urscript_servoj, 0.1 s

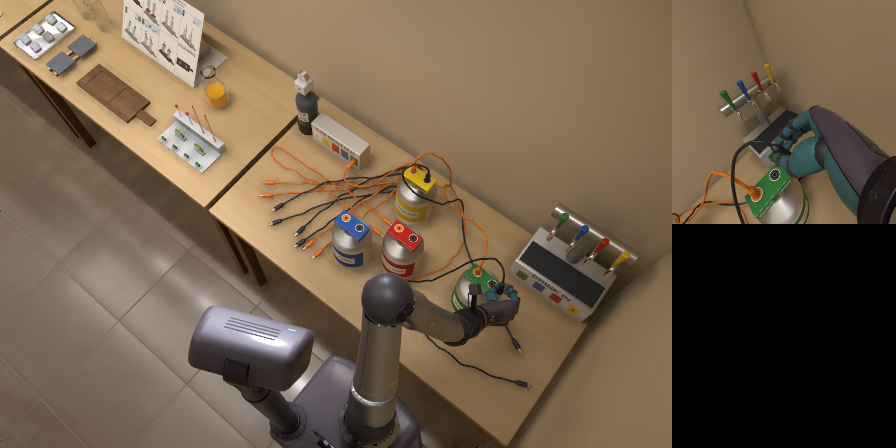R joints -28 31 -39 133 2 -37 85, 546 -65 1113, 72 33 -61, 42 -91 2, 10, tips 15 33 124, 22 58 126, 5 58 125, -11 43 56, -22 42 51. Torso joints 815. Base. Camera -78 -83 2588, 31 29 -91, 63 -77 -4
servoj([-0.4945, 0.5347, -0.6821, 2.3134, 0.0406, -0.6382, 1.4795])
rq_move(229)
set_thumb([0.015, 0.033, 0.124])
set_index([0.022, 0.058, 0.126])
set_middle([0.005, 0.058, 0.125])
set_ring([-0.011, 0.043, 0.056])
set_little([-0.022, 0.042, 0.051])
set_torso([0.815])
set_base([0.000, 0.000, 0.0000])

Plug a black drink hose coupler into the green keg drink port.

servoj([-0.7672, 0.7081, -0.7252, 2.2767, 0.7229, -0.7205, 1.4377])
rq_move(255)
set_thumb([0.018, 0.062, 0.112])
set_index([0.020, 0.041, 0.119])
set_middle([0.005, 0.045, 0.118])
set_ring([-0.011, 0.044, 0.055])
set_base([0.000, 0.000, 0.0001])
